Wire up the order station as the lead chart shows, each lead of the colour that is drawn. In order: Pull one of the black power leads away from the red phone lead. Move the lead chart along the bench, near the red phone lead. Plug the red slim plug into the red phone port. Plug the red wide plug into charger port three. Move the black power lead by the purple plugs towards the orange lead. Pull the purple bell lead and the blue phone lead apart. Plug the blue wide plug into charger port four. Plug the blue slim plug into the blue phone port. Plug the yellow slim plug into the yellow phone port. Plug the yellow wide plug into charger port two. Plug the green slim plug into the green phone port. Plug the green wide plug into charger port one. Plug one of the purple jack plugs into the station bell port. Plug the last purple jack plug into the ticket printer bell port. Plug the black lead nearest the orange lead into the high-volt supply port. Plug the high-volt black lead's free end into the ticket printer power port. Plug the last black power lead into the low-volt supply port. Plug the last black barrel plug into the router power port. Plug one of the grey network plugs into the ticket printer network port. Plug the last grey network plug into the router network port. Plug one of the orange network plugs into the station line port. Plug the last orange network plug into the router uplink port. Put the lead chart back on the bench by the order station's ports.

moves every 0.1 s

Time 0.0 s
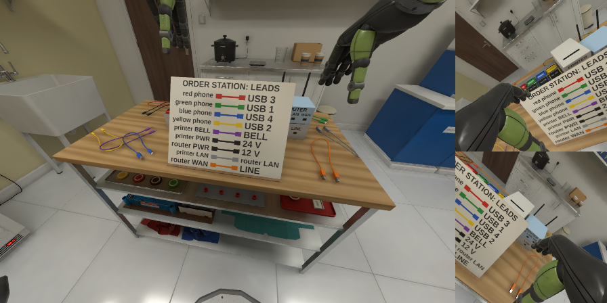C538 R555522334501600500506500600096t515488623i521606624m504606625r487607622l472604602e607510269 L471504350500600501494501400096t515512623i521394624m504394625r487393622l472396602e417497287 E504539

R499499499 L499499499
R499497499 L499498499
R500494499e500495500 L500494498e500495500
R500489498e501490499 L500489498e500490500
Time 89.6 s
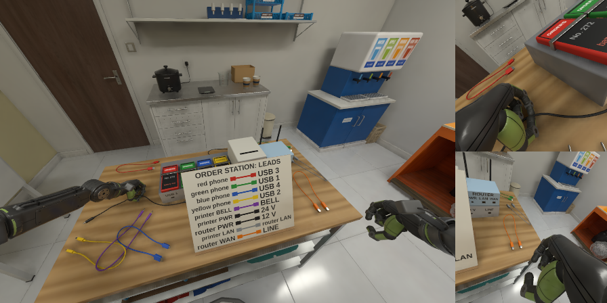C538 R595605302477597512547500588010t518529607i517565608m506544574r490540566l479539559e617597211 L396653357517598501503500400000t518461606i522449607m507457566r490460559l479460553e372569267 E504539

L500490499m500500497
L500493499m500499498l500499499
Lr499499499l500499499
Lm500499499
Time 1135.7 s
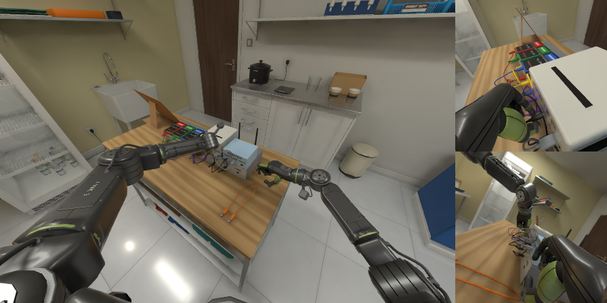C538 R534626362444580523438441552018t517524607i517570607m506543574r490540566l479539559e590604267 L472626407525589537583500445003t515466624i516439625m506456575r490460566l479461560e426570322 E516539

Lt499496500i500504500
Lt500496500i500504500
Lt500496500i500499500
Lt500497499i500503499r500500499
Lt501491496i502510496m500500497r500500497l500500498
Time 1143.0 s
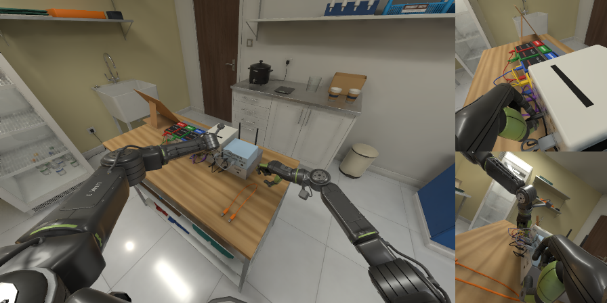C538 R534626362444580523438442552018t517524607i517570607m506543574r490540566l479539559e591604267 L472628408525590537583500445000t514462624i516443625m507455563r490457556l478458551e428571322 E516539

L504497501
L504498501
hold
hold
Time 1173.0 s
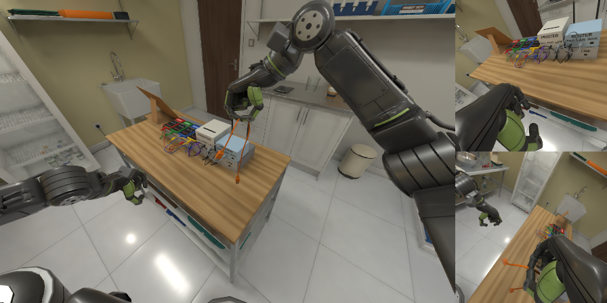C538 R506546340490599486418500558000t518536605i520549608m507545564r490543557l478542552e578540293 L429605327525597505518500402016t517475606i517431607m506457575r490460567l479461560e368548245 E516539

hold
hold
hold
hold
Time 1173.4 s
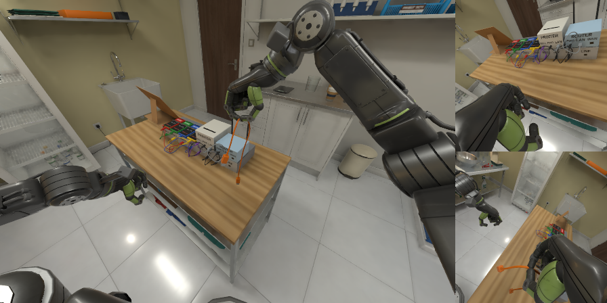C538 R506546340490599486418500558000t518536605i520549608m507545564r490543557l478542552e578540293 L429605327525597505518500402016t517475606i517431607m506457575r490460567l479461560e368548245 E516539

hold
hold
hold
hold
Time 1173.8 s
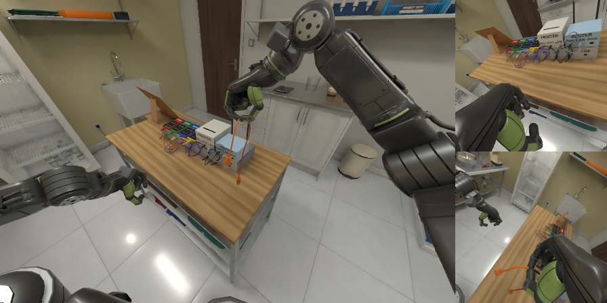C538 R506546340490599486418500558000t518536605i520549608m507545564r490543557l478542552e578540293 L429605327525597505518500402016t517475606i517431607m506457575r490460567l479461560e368548245 E516539

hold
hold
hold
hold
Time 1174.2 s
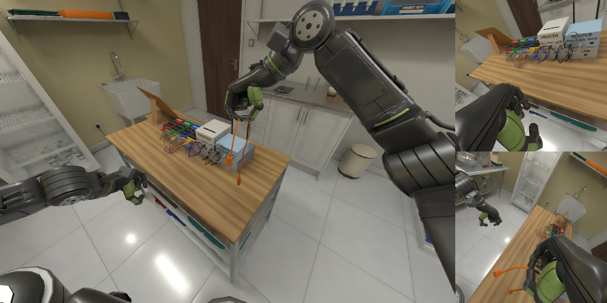C538 R506546340490599486418500558000t518536605i520549608m507545564r490543557l478542552e578540293 L429605327525597505518500402016t517475606i517431607m506457575r490460567l479461560e368548245 E516539

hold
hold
L505501500501504503500
L509503502502510507500i500501500
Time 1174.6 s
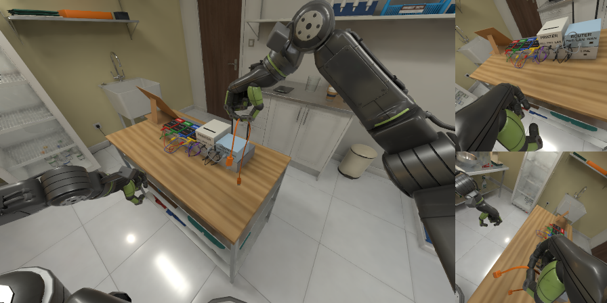C538 R506546340490599486418500558000t518536605i520549608m507545564r490543557l478542552e578540293 L429606327524597505516501401016t517475606i517431607m506457575r490460567l479461560e368548246 E516539

L514506504503515511500
L517509505504518514500
L520510505504521515500
L522510505505522515500
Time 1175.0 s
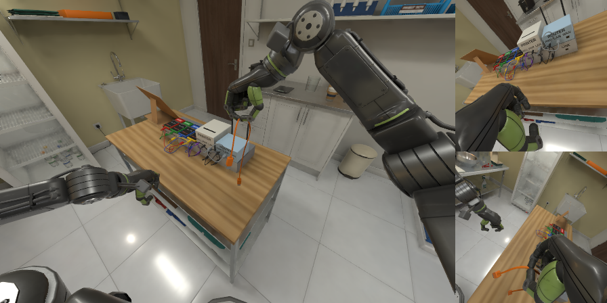C538 R506546340490599486418500558000t518536605i520549608m507545564r490543557l478542552e578540293 L435610330506600505488506401015t517475606i517432607m506457575r490460567l479461560e369550257 E516539

L524510505506523515500
L525510504507523515500
L527509504507523515500
L529508503508523514500
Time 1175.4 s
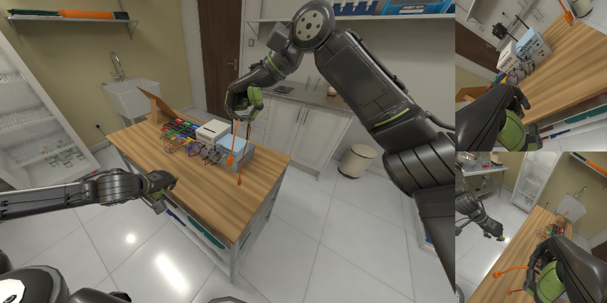C538 R506546340490599486418500558000t518536605i520549608m507545564r490543557l478542552e578540293 L445614333487598516454508412015t517475606i517432607m506457575r490460567l479461560e372554272 E516539

L532508502509523513500
L534507501509523512500
L536506500510523512500
L538505498512523511500e519514531
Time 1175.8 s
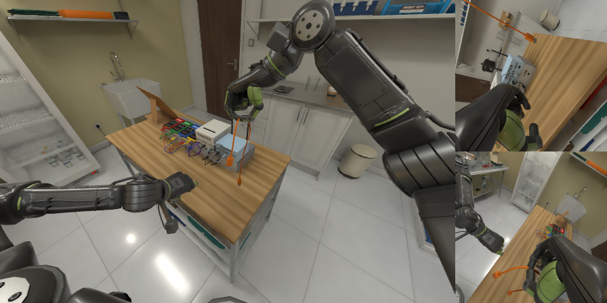C538 R506546340490599486418500558000t518536605i520549608m507545564r490543557l478542552e578540293 L459618335477590536425507435015t517475606i517432607m506457575r490460567l479461560e378561286 E516539

L541504496513523510500e523513532
L543501494513522509500e527516531
L546499491514522509500e529519530
L548497489516522507500e533519528
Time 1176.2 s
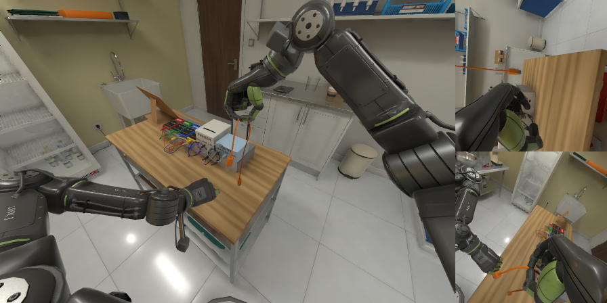C538 R506546340490599486418500558000t518536605i520549608m507545564r490543557l478542552e578540293 L478619334481577561406504465015t517475606i517432607m506457575r490460567l479461560e389568300 E516539

L549493487517520506500e535518528
R501499498 L547491486517518505500e536517525
L542490492515516503500e531511519
L532492501512512502500e522504513
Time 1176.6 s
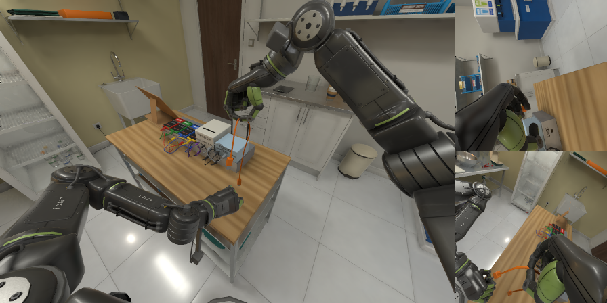C538 R505546340490599486418500558000t518536605i520549608m507545564r490543557l478542552e578540293 L499615330495559581400502493015t517475606i517432607m506457575r490460567l479461560e404575311 E516539

L517495509506506501500
L506497513502502500500
L500498510
hold
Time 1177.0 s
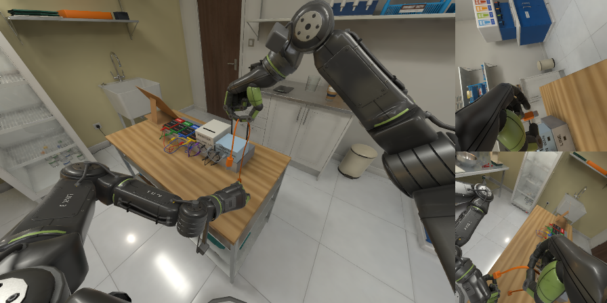C538 R505546340490599486418500558000t518536605i520549608m507545564r490543557l478542552e578540293 L503614335499554584400501498015t517475606i517432607m506457575r490460567l479461560e406574312 E516539

hold
hold
hold
hold
L501500499
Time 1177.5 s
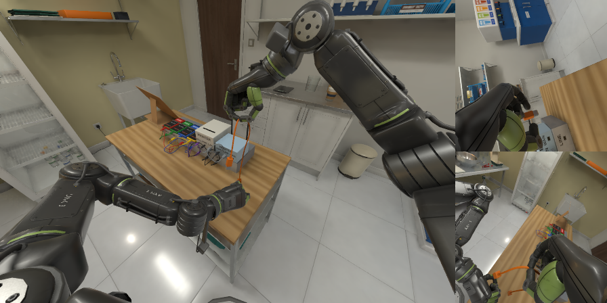C538 R505546340490599486418500558000t518536605i520549608m507545564r490543557l478542552e578540293 L503614335499554584400501498015t517475606i517432607m506457575r490460567l479461560e406574312 E516539

L502500498
L502499498
hold
hold
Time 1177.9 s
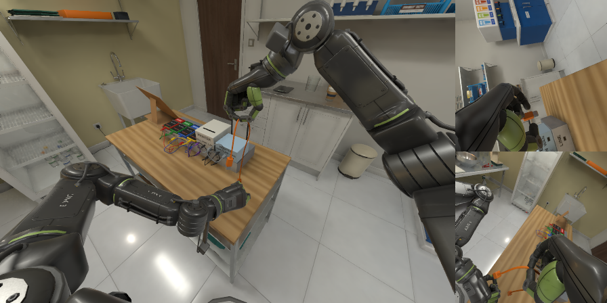C538 R505546340490599486418500558000t518536605i520549608m507545564r490543557l478542552e578540293 L503614335499554584400501498015t517475606i517432607m506457575r490460567l479461560e407574312 E516539

L507496506499501500500i500499500
L514494514498501500500
L516494517498500500500
L515495516498500499500
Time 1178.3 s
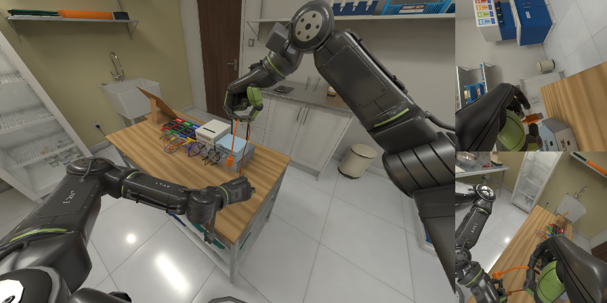C538 R505546340490599486418500558000t518536605i520549608m507545564r490543557l478542552e578540293 L508612341500556583400501499016t517475606i517431607m506457575r490460567l479461560e410573315 E516539

L509496514
L504498511499501500500
L501500509
L500500508
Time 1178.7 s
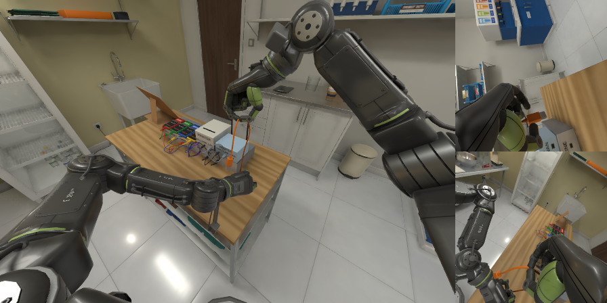C538 R505546340490599486418500558000t518536605i520549608m507545564r490543557l478542552e578540293 L510612346501557582400502500016t517475606i517431607m506457575r490460567l479461560e411571316 E516539

L501500505
L501499501
hold
hold
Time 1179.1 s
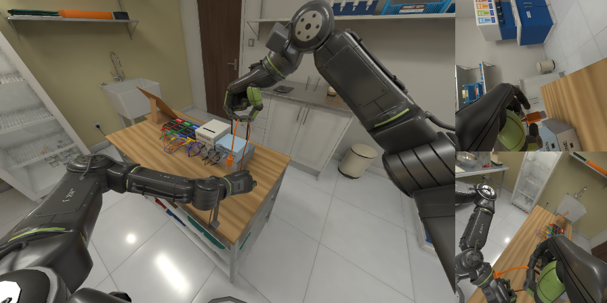C538 R505546340490599486418500558000t518536605i520549608m507545564r490543557l478542552e578540293 L510612347501557582400502500016t517475606i517431607m506457575r490460567l479461560e411571316 E516539

hold
L501499501502500500500
L501499503504500500500
hold
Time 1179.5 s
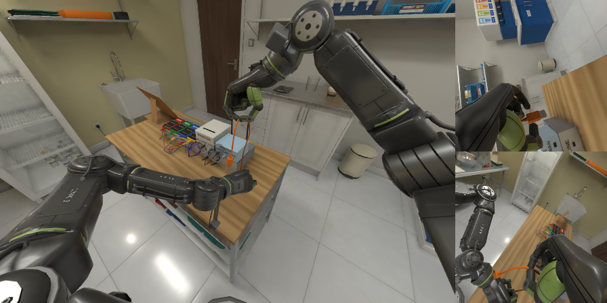C538 R505546340490599486418500558000t518536605i520549608m507545564r490543557l478542552e578540293 L510612349501554584400502500016t517475606i517431607m506457575r490460567l479461560e411572316 E516539

hold
hold
hold
hold
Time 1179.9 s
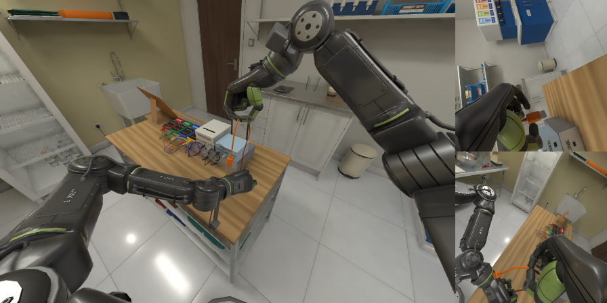C538 R505546340490599486418500558000t518536605i520549608m507545564r490543557l478542552e578540293 L510612349501554584400502500016t517475606i517431607m506457575r490460567l479461560e411572316 E516539

L501499499503500500500
L501499499505500500500e503502501
L501499498504500500500
hold
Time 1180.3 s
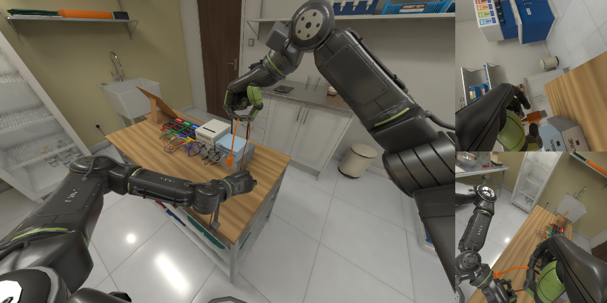C538 R505546340490599486418500558000t518536605i520549608m507545564r490543557l478542552e578540293 L510611349501550586400502500016t517475606i517431607m506457575r490460567l479461560e412572316 E516539

hold
hold
hold
hold
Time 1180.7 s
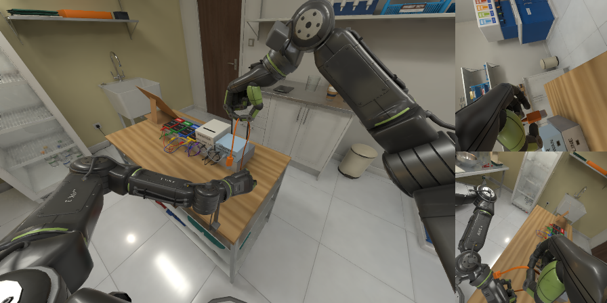C538 R505546340490599486418500558000t518536605i520549608m507545564r490543557l478542552e578540293 L510611349501550586400502500016t517475606i517431607m506457575r490460567l479461560e412572316 E516539

L500499499
Lt500495500i500505500
L500499499
hold
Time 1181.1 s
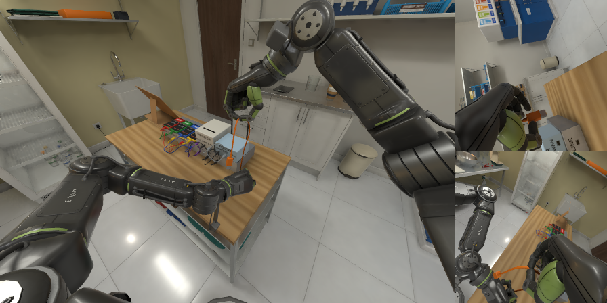C538 R505546340490599486418500558000t518536605i520549608m507545564r490543557l478542552e578540293 L510612349501550586400502500010t517471606i517435608m506457575r490460567l479461560e411572316 E516539

Li500505500
Lt500499500
Lt500498500i500505500
Lt500497500i500505500
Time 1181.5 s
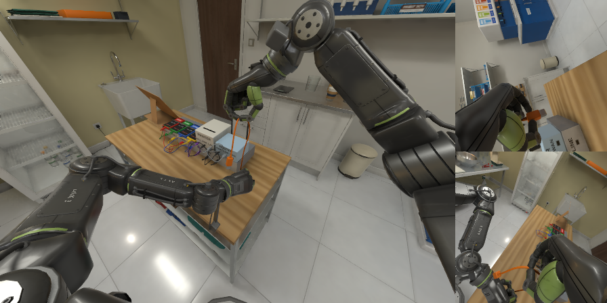C538 R505546340490599486418500558000t518536605i520549608m507545564r490543557l478542552e578540293 L510612349501550586400502500005t517469606i518440608m506457575r490460567l479461560e411572316 E516539

Lt500497500i500505500
Lt500500499i500501499
Lt501498498i501503498m500500498r500500498l500500499
Lt501495497i501505496m500500497r500500497l500500497
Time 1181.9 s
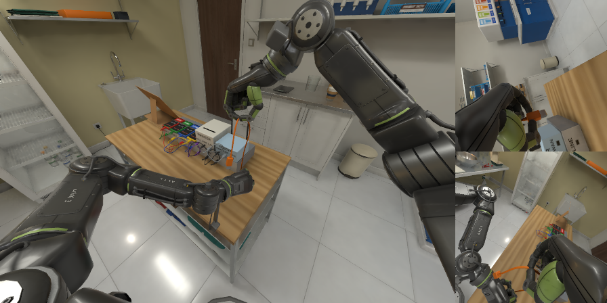C538 R505546340490599486418500558000t518536605i520549608m507545564r490543557l478542552e578540293 L510612349501550586400502500004t518468606i518441608m506457573r490460565l479461559e411572316 E516539

Lt501493497i501507497m500500497l501500497
Lm500500497r500500497
Lm500500497r500500497l501499497
Lt500494497m500500497
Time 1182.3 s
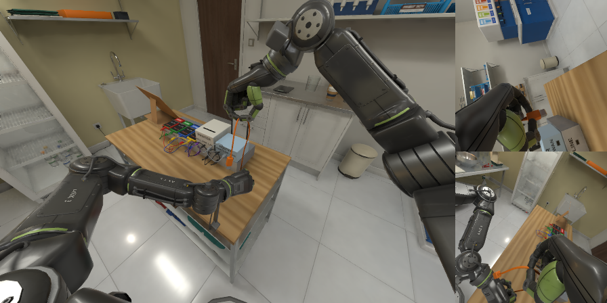C538 R505546340490599486418500558000t518536605i520549608m507545564r490543557l478542552e578540293 L510612349501550586400502500003t518467606i518441608m506457570r490460562l479460555e411572316 E516539

Lm500500497r500500497l500500498
Lm500500497r500500497l500500498
Lt501492496i502510495m500500497l500500498
Lt501485492i503515491r499499498
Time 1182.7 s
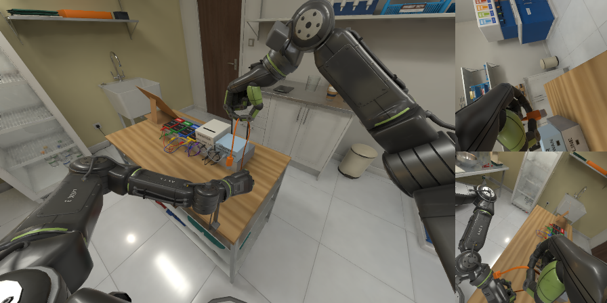C538 R505546340490599486418500558000t518536605i520549608m507545564r490543557l478542552e578540293 L510612349501550586400502500003t518467606i518441608m507457566r491460559l479460553e411572316 E516539

Lt502480488i504520487m500499498l500499499
Li504520486m500499498r500499499l500499499
Lt503479487i504521486r500499499l500499499
Lm500499499r500499499l500499499
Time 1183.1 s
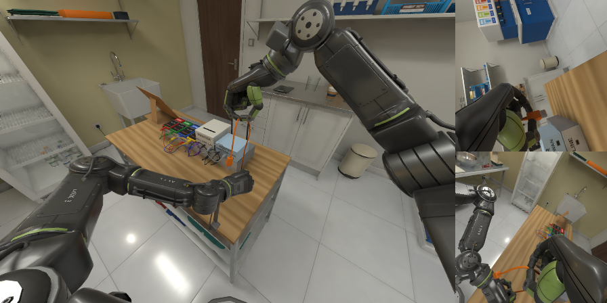C538 R505546340490599486418500558000t518536605i520549608m507545564r490543557l478542552e578540293 L510612349501550586400502500003t518467607i518441609m507456564r490459557l478459552e411572316 E516539

Lm500499499r500499499
hold
R503499497t500505499i500494496 Lr500499499
R510500493500499500500t500508497i501491494
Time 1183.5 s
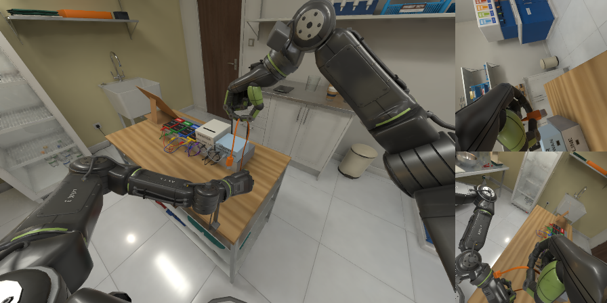C538 R506546340490599486418500557000t518536606i522549608m507545564r490543557l478542552e578540293 L510612349501550586400502500004t518467607i518442609m506455563r490458556l478458551e411572316 E516539

R519501487500498500500t501510496i501490493
R530503481500497500500m500500499r500500499 L500498498498499500500
R537503478500497500500l501500499 L499496497495499499500
R540505476500496501500t501510495i502489492 L498495496493500499500
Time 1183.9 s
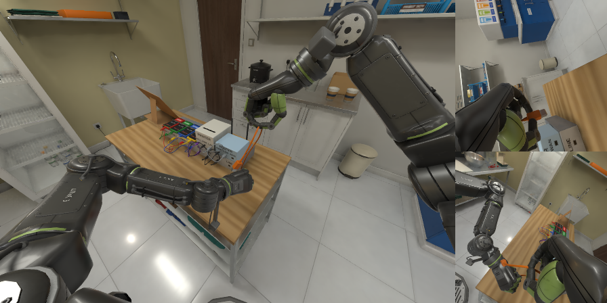C538 R519548332491599486416500554000t518538605i520548607m507545563r490543556l478542551e588544289 L509611348501554584400503499003t518467607i518442609m506455563r490457556l478458551e411571316 E516539

R539508476500496501500t502512493i503488490 L497495496491500499500
R538516478500496501500t502514492i504486489e532517480 L496494496490499499500t502478486i505521485
R536523482500496501500t502516491i504485487 L495493497489499498500
R532530486501496502500t502517490i504483486 L495493497487499498500
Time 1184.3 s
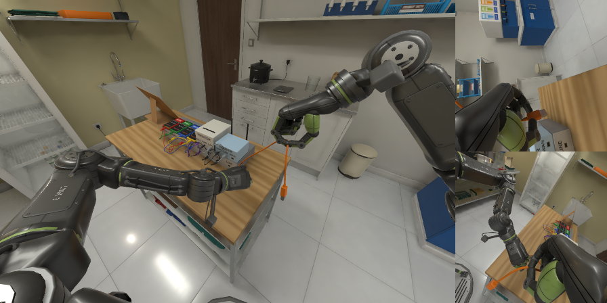C538 R535556324490598486413498549000t518538605i520548607m507545563r490543556l478542551e603553280 L508610347501567574400505497003t518467607i518442609m506455563r490457556l478458551e408567315 E516539

R528534489501496503500i504484486 L494493497486499498500
R526537491501497503500t502514492i504485488 L494491497486499498500
R523539494502497503500t501510495i502489492m500501499r500501499l500501499 L494490497486500498500
R517541498502496504500t501508496i502491493 L494488498486500498500
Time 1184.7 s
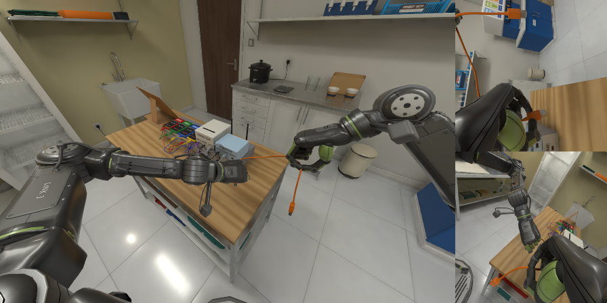C538 R546573321485598488410492544000t518538605i520548607m507545562r490543556l478542550e612567269 L505607345503581558400507495003t518467607i518442609m506455563r490457556l478458551e404560314 E516539

R510543503502496505500 L494485500486499498500
R501543510503497506500l500499501 L494483502486499498500
R494542515503497506500 L495483502486499498500
R489540517503497507500e490523500 L495481503487499498500e498482498
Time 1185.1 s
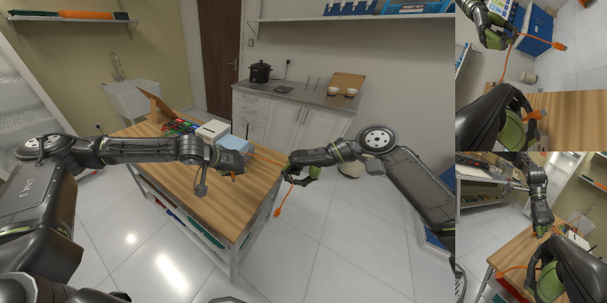C538 R545592326477597490409482538000t518538605i520548607m507546562r490544555l478542551e612579264 L503600346505591541401509493003t518467607i518442609m506455563r490457556l478458551e402554313 E516539

R487538518503498507500 L495479504487499498500
R486533518503499506500t501510494i502489491 L495479504489499499500
R485528518503499506500t501510495i502489492 L497481504490500499500
R484522518503499505500t501508496i502490493 L498481503491500499500
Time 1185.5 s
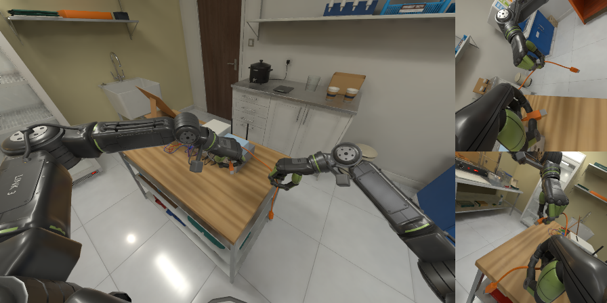C538 R539606334468594493411472535000t518538605i520548607m507546562r490544555l478542551e606588266 L501592348507596526401510490003t518467607i518442609m506455563r490457556l478458551e401548312 E516539

R482519519503500505500t501510495i502489492 L498483503493500499500
R481517519502500505500t501509495 L499483503494500499500
R482515518502500504500t501508496i502490493 L500484502495500499500
R485512515502501504500 L500485502496499499500
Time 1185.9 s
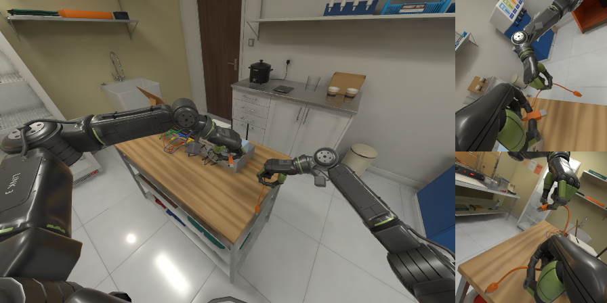C538 R530614343461592496413465534000t518538605i520548607m507546562r490544555l478542551e598593271 L501585349508598517401510489003t518467607i518442609m506455563r490457556l478458551e402546313 E516539

R488509511502501503500t501510494i502489491 L500487502497498500500
R494504505t501510495i502489492 L500491501498495499500
R499500501t501508496i502490493 L500495500498489498500
L499496500498483498500
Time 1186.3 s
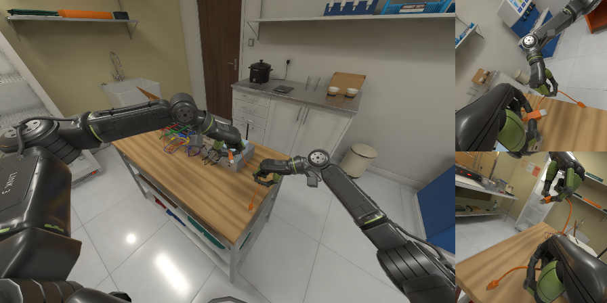C538 R528616345460591497413463534000t518538605i520548607m507546562r490544555l478542551e594594273 L501582350509599514403512477003t518467607i518442609m506455563r490457556l478458551e402545312 E516539

L500495501498478497500e497491497
L499495502498475497500e499490498
L499495502498474497500e502492500
L499496502497473496500
